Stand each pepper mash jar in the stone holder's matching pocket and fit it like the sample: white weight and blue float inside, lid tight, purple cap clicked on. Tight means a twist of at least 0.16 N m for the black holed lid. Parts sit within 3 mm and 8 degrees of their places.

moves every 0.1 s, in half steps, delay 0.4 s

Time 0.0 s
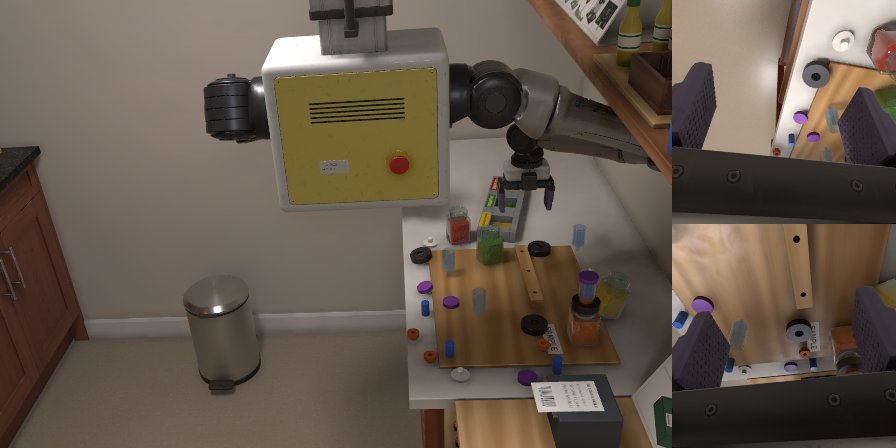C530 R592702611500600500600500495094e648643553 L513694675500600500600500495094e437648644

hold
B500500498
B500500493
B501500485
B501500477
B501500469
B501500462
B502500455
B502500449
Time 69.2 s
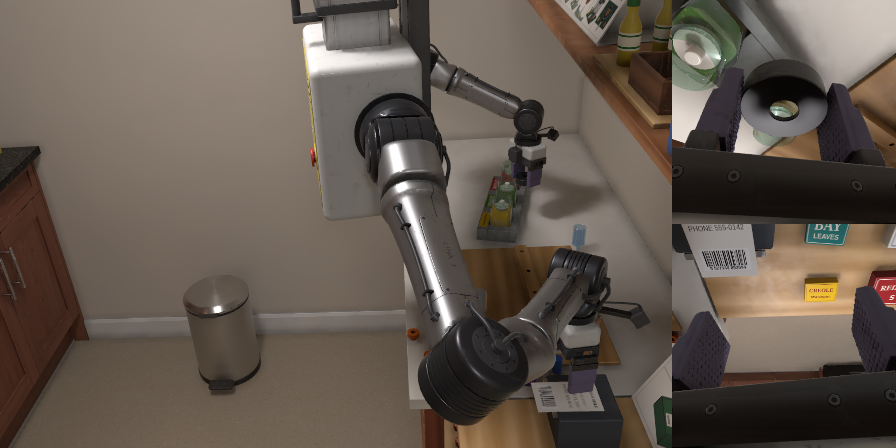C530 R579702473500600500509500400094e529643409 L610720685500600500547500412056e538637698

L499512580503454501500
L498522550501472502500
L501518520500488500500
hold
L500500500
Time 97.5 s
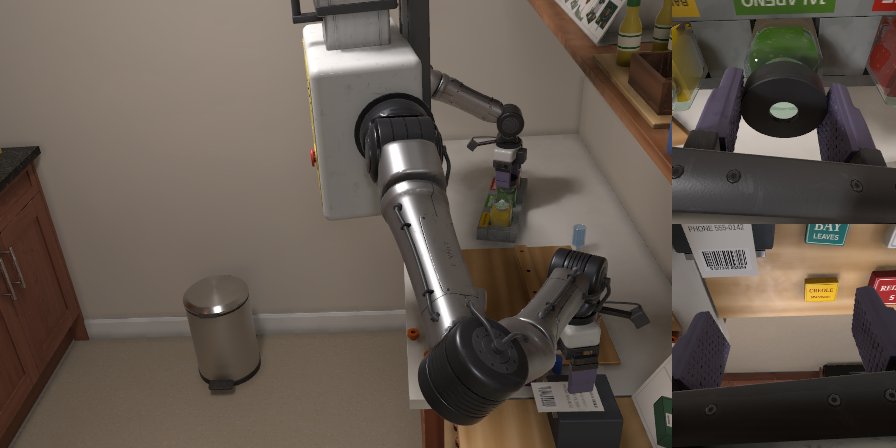C530 R579702473500600500509500400094e529643409 L601728698500600500551500586056e530642699

L499506498500610500500
L499506498500614500500e504494500
L499506498500614500500
L499504498500614500500
L499504498499614498500
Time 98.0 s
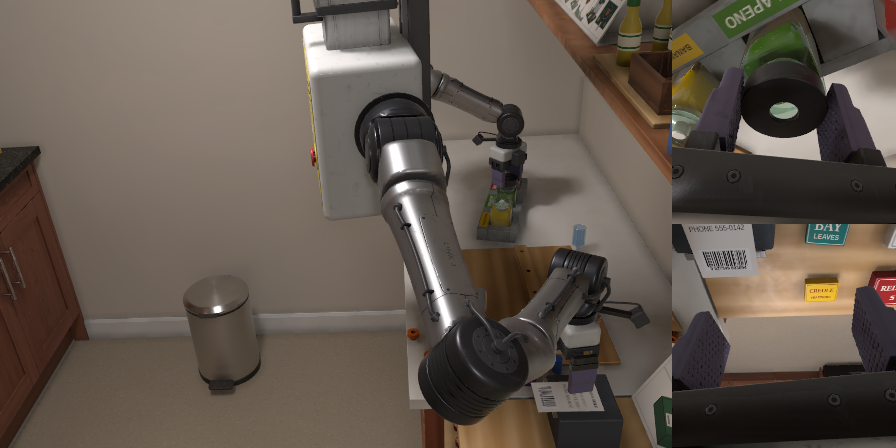C530 R579702473500600500509500400094e529643409 L601729698500600500588500548056e530641699

L499504498500614500500
L499504498500614500500
L499504498500614500500e505492502
L499504498500614500500
L499504498498614501500
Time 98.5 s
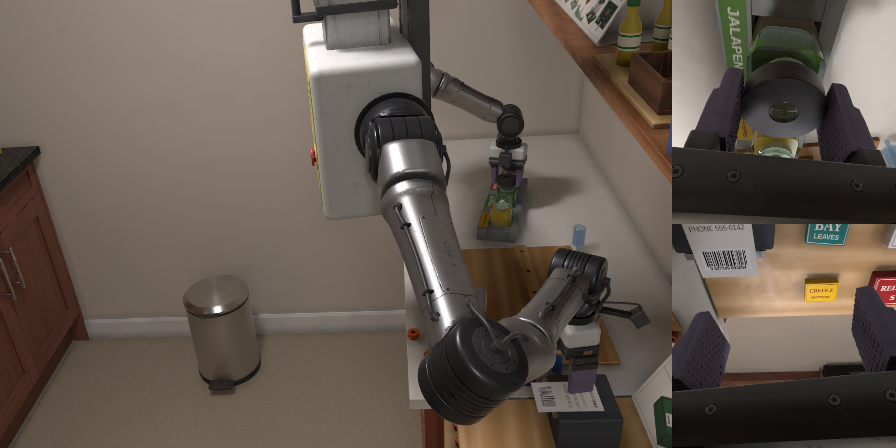C530 R579702473500600500509500400094e529643410 L601729698500600500587500451056e531640699

L499502498498614501500
L499502498500612500500
L499502498500612500500
L499502498498612501500
L499502498498612501500e504494500
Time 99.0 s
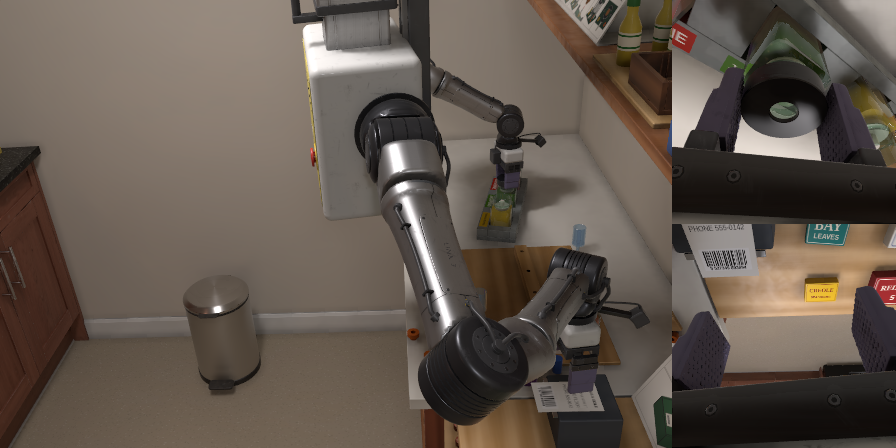C530 R579702473500600500509500400094e529643409 L601729698500600500505500400056e532639699

L499502498500614500500
L499502498500614500500
L497502499498612501500
L497500499499612503500
L499500498500608500500
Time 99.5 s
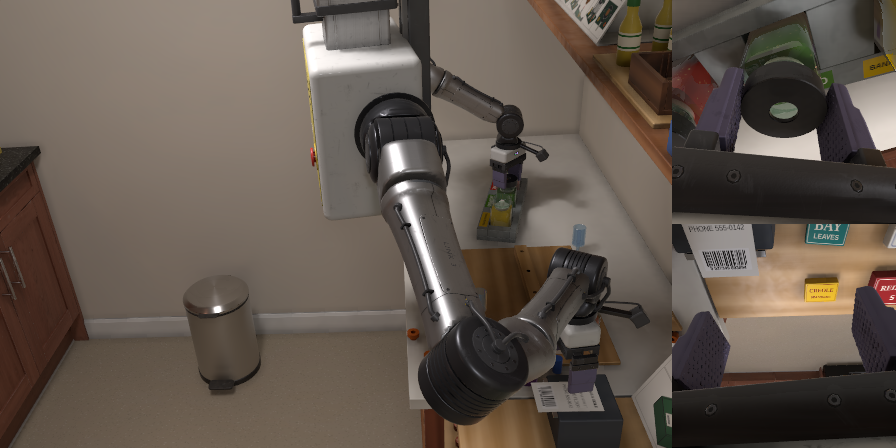C530 R579702473500600500509500400094e529643409 L601729698500600500418501442056e532639699

L500500500500588500500
L500502500500562500500e504494500
L501502502500532500500
hold
hold
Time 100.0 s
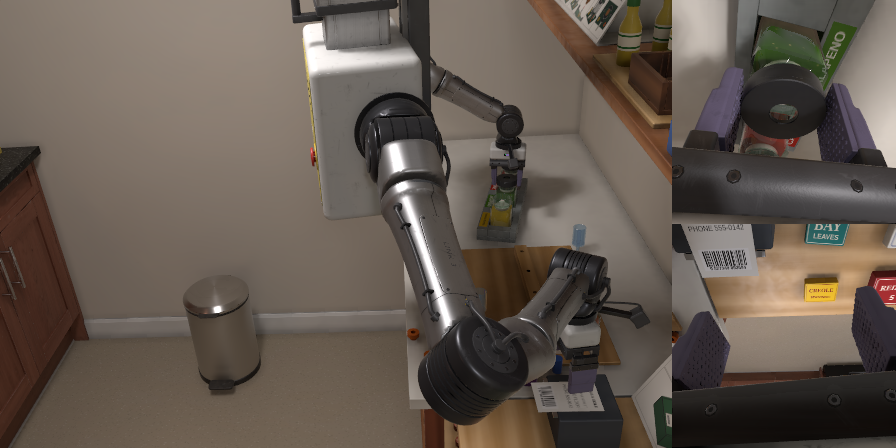C530 R579702473500600500509500400094e529643409 L601729697500600500406500534056e532638699

L502500499502504499517
hold
hold
hold
hold
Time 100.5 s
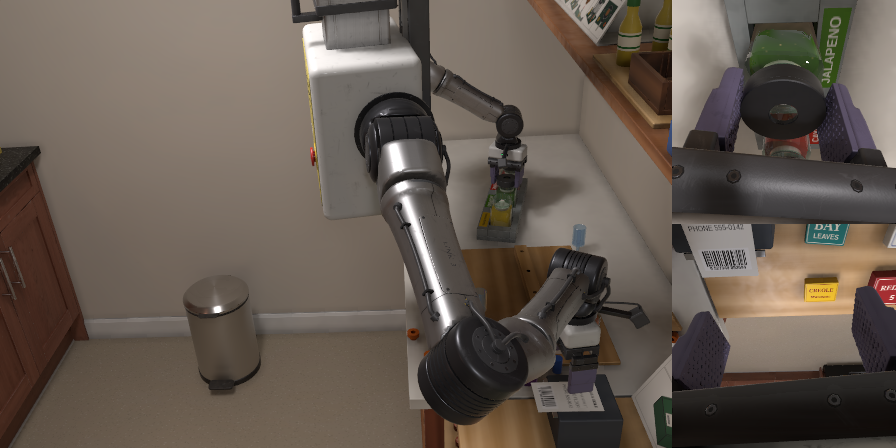C530 R579702473500600500509500400094e529643410 L601729697500600500414500550056e533638699

hold
hold
hold
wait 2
L498496501
L498474501
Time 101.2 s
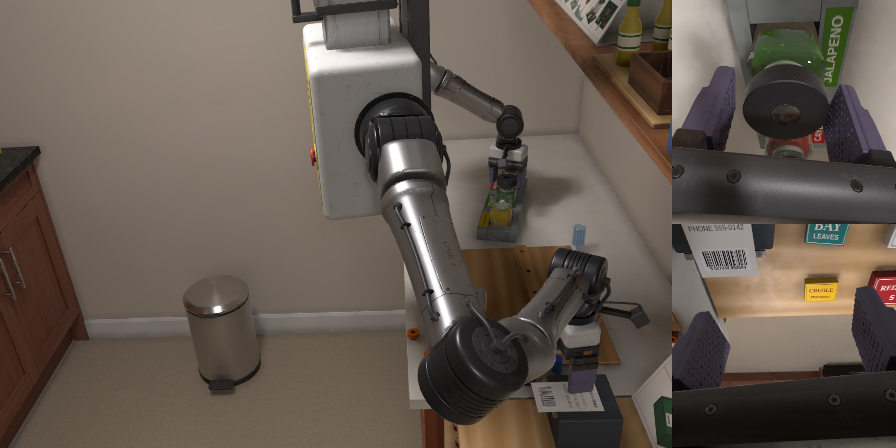C530 R579702473500600500509500400094e529643410 L601729697500600500414500552071e533638699

L500452496500498500500
L500452473500484500500
L498468441498466501500
L493488403498446501500
L490500378500432500500
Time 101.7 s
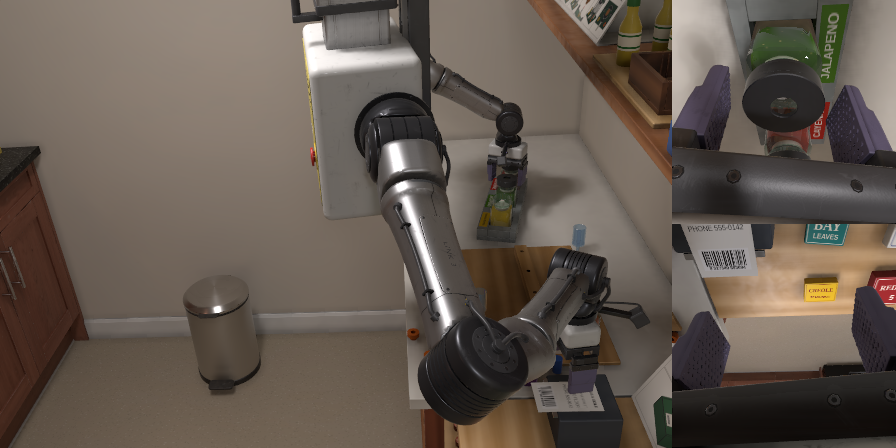C530 R579702473500600500509500400094e529643410 L601726697500600500414500552073e532637700

L490506365500424500500
L489508363500422500500
L489514363498422501500e537538475
L489520363498428501500e542546468
L492524364500450500500e548554461
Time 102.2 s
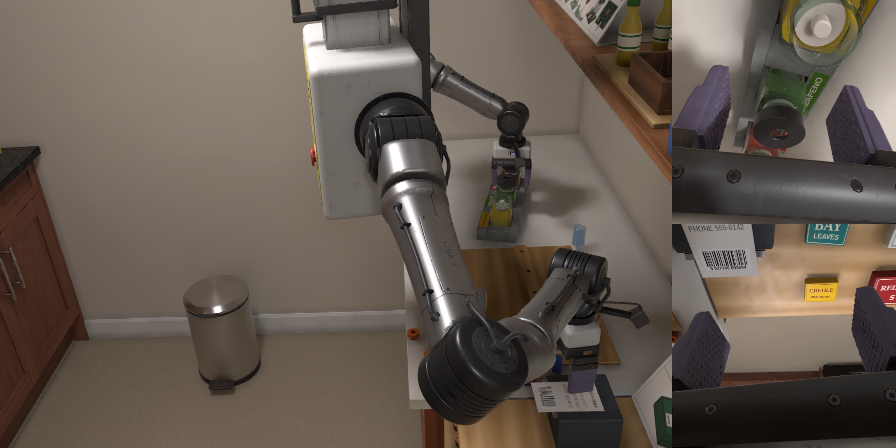C530 R579702473500600500509500400094e529643410 L599720676500600500401500513073e531635701

L490526365500472500500e549558454
L487528364
L489526363
L490526365
L490526365
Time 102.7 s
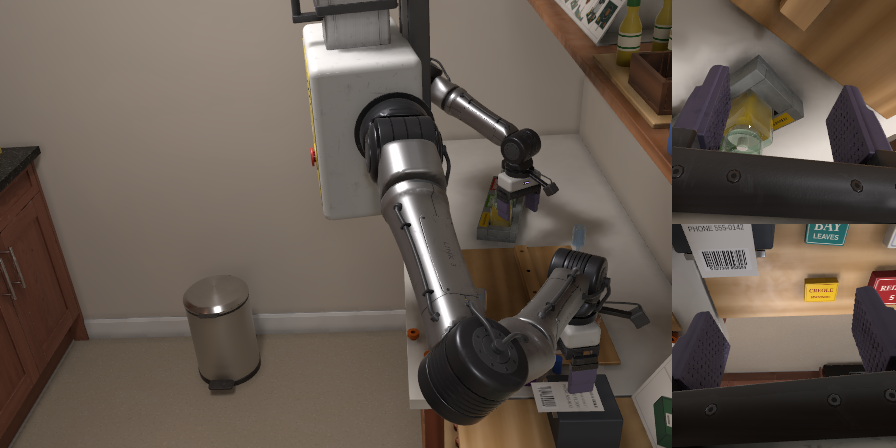C530 R579702473500600500509500400094e529643410 L596725641500600500410500457073e540646694

L490526365
L490526365e547554406
L488526366e544550398
L489526368e539548392
L491526371e530546392
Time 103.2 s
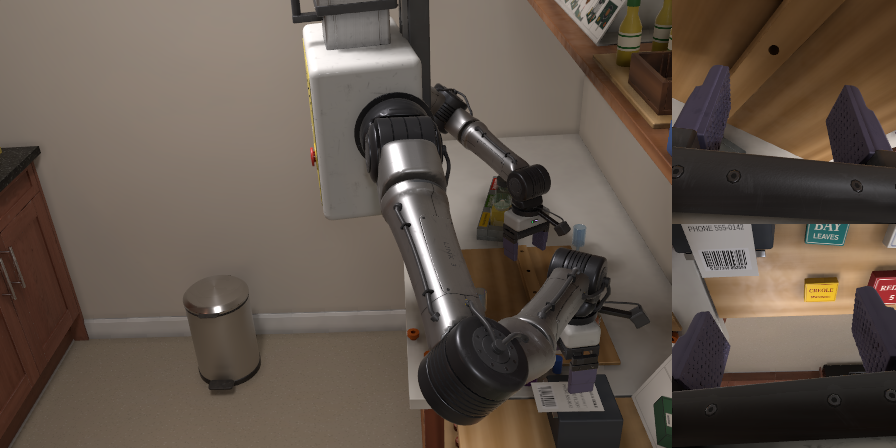C530 R579702473500600500509500400094e529643410 L593732605500600500411500455073e553662676

L491526382e523538397
L492526410
L494524443
L498516474
hold
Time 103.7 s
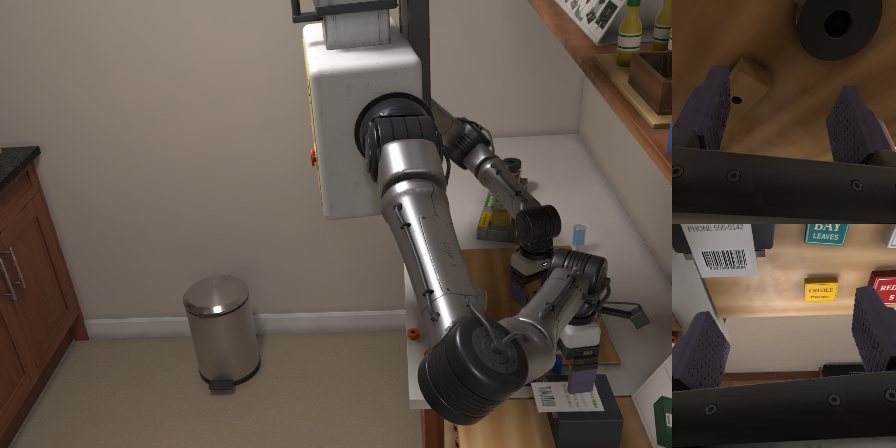C530 R579702473500600500509500400094e529643410 L591738571500600500411500455073e564676650

L500500500
hold
L498502501
L497514504
L496530506
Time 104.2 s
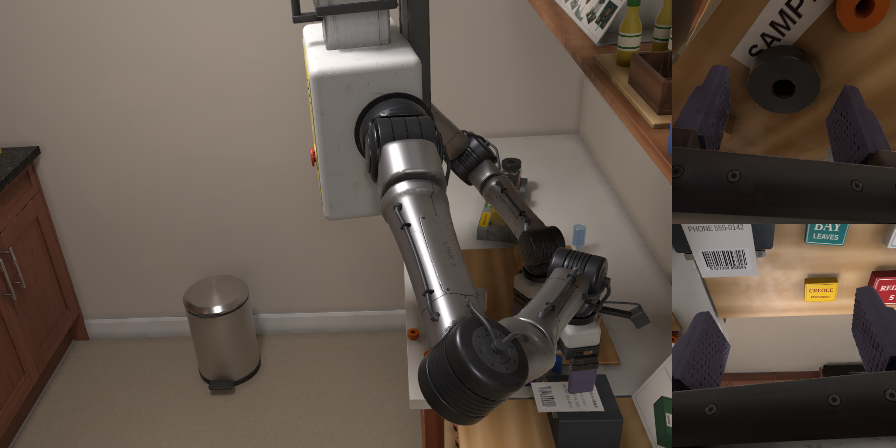C530 R579702473500600500509500400094e529643410 L590743560500600500411500455073e565680637

L495536504
L498532501500500500496
L500518500
hold
hold
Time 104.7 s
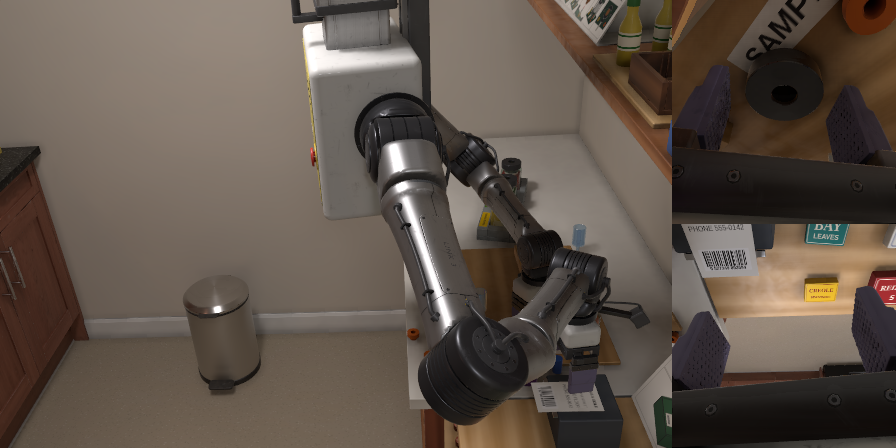C530 R579702473500600500509500400094e529643409 L589747561500600500411500455073e564681637

L500500500500500500496
hold
L502500499500500500496
hold
L500500500500500500496
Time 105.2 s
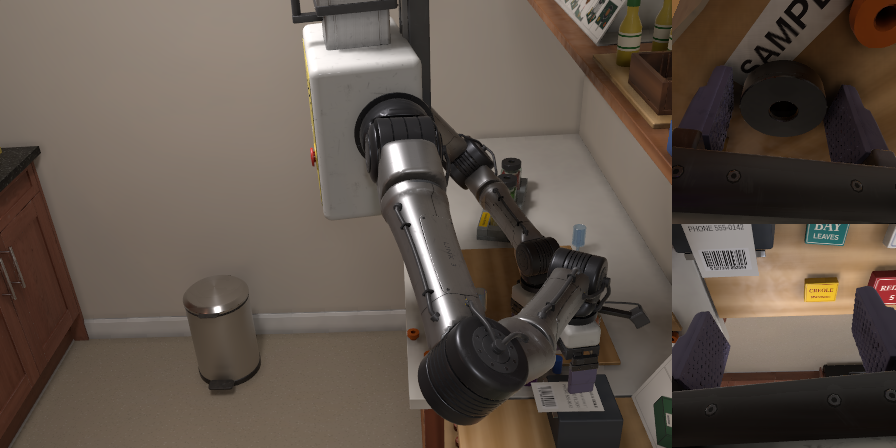C530 R579702473500600500509500400094e529643409 L589750561500600500411500455066e563682636

hold
L500500500500500500496
hold
L500500500500500500496
hold
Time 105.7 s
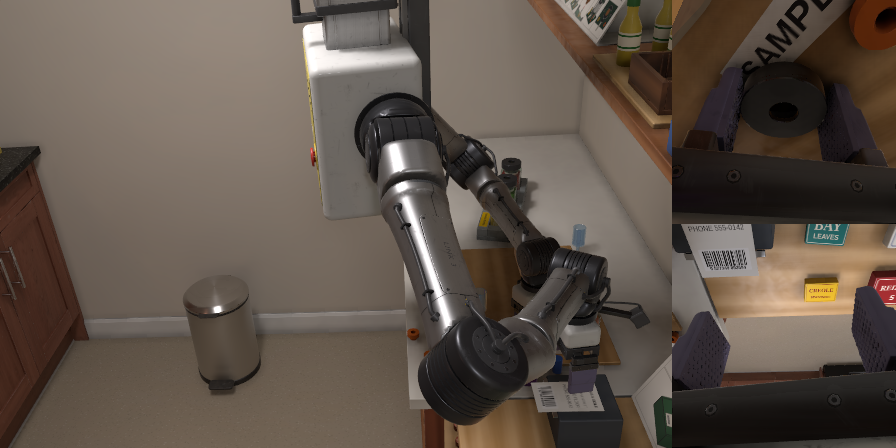C530 R579702473500600500509500400094e529643409 L589750561500600500411500455057e563682636

L501496502
L501476506
L502452517
L502442550
L502444586
L501456617e483456606
L503466630500498500500e475450612
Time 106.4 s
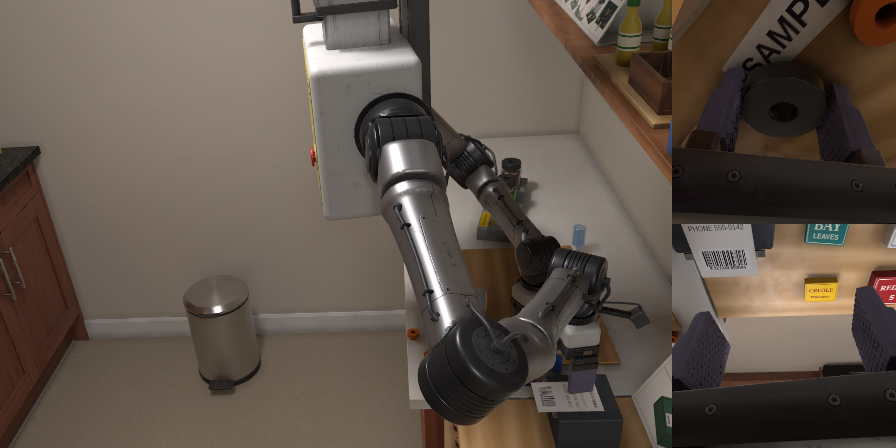C530 R579702473500600500509500400094e529643409 L589748562500600500411500455055e563682637

L505472633500492500500
L502474632501482502500
L504472632501460502500
L504472632500438500500
L502472632500426500500
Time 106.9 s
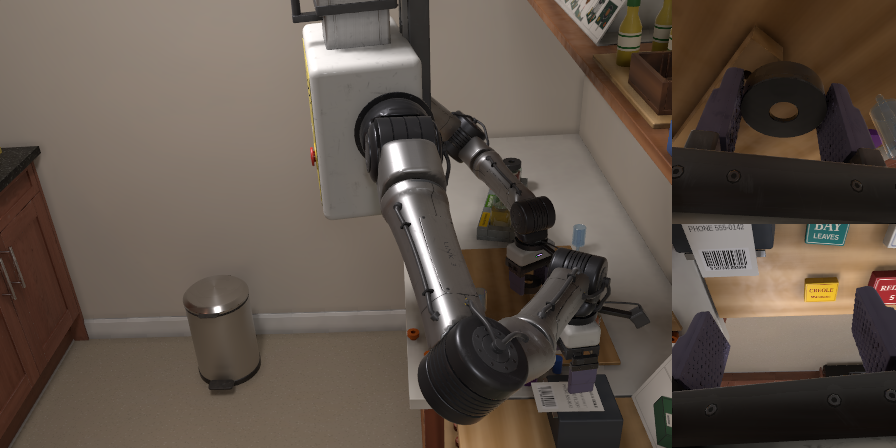C530 R579702473500600500509500400094e529643409 L590735584501600500411500454055e561672659

L502474632500424500500
L504474632500424500500e438442564
L504472632500424500500
L504472632500426500500
L503476630500426500500
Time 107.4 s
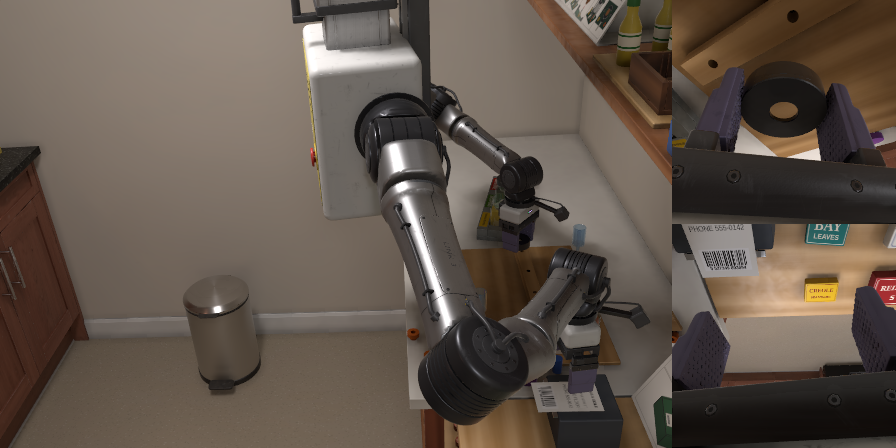C530 R579702473500600500509500400094e529643409 L591728618500600500436500423055e545660683

L503486625503428501500
L503496616503434501500
L501510584500452500500
L500520551499470498500
L500518522
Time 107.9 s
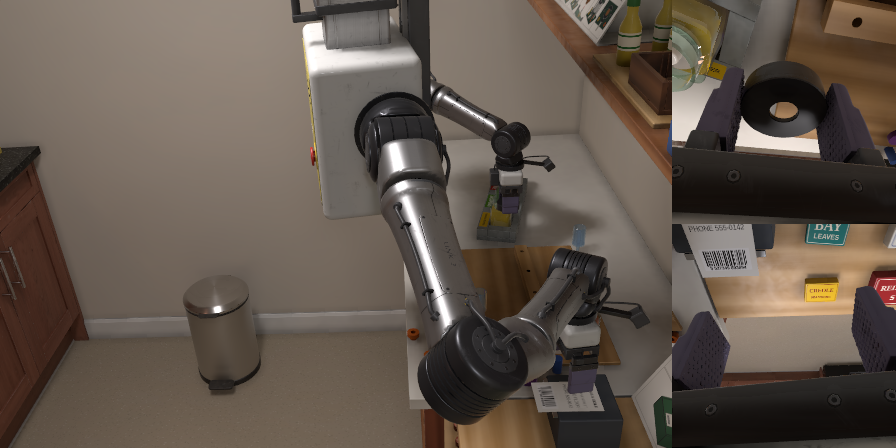C530 R579702473500600500509500400094e529643410 L592721653500600499499499400055e530646697

L501506506502496499500
hold
hold
L502504499
L502508499
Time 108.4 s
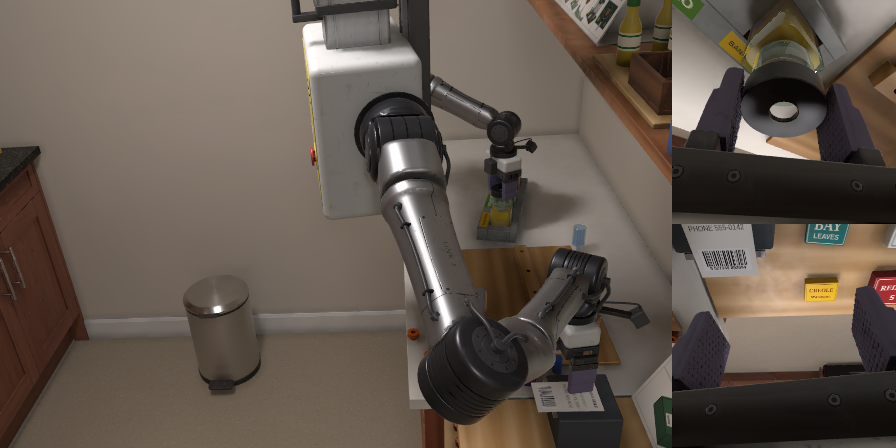C530 R579702473500600500509500400094e529643410 L592723672500600500537500407055e524641700

L500510500
L499512498
L500514500
L500516500
L500516500
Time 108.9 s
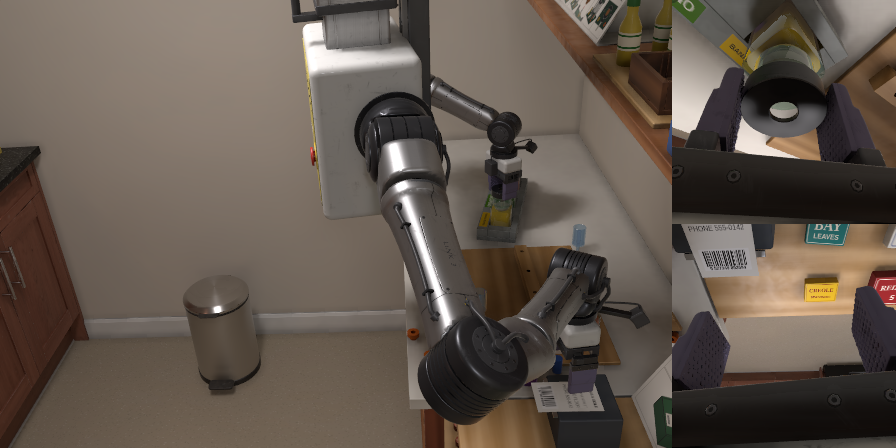C530 R579702473500600500509500400094e529643410 L592724672500600500537500407055e524642700

L500516500500508500500
L500510500498546501500
L499508498500586500500
L499508498500608500500e510492502
L499508498500614500500e510490502
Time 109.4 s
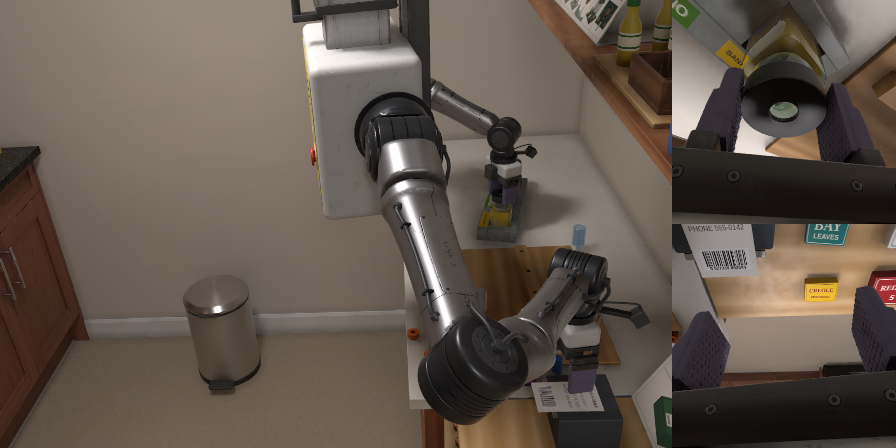C530 R579702473500600500509500400094e529643410 L592728672500600500537500407055e525644699

L499508498500616500500
L500508500500614500500
L500508500500614500500
L500508500500616500500
L500506500500616500500
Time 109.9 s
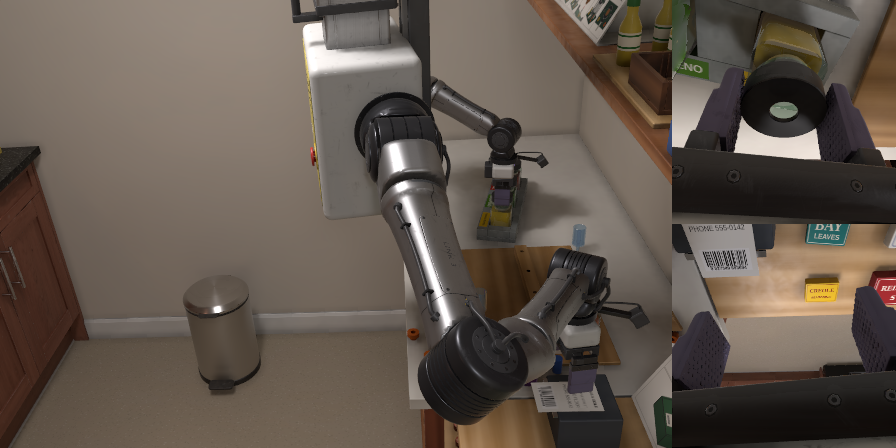C530 R579702473500600500509500400094e529643410 L593728672500600500468500405055e526642699

L500506500500614500500
L500506500500614500500
L500506500500616500500
L500506500500616500500e512490501
L500506500500614500500
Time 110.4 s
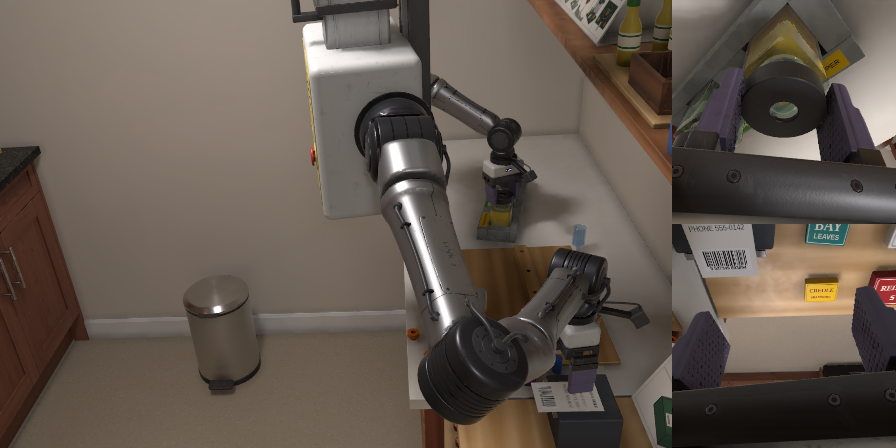C530 R579702473500600500509500400094e529643410 L592728672500600500403500477055e527641700

L500506500500614500500
L500506500500616500500
L500504500500614500500
L500504500500608500500
L500504500500570500500
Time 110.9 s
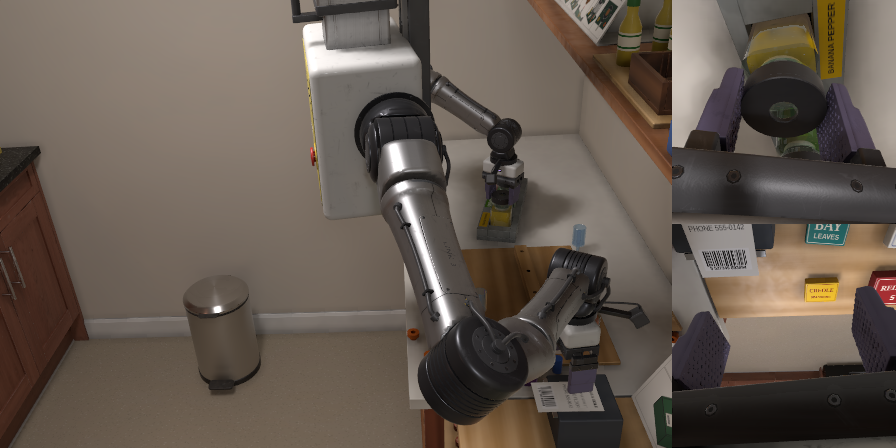C530 R579702473500600500509500400094e529643410 L592728672500600500429500571055e529639700

L500504500500528500500
hold
hold
L500502500
L502502499500502500510
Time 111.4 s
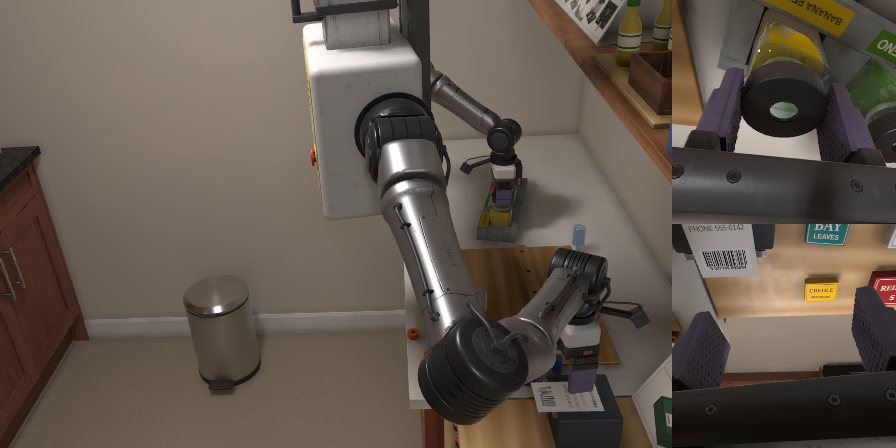C530 R579702473500600500509500400094e529643410 L592728672500600500511500599055e530638700

hold
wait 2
L499500498
hold
L500500500500492500500
L501500502500456500500
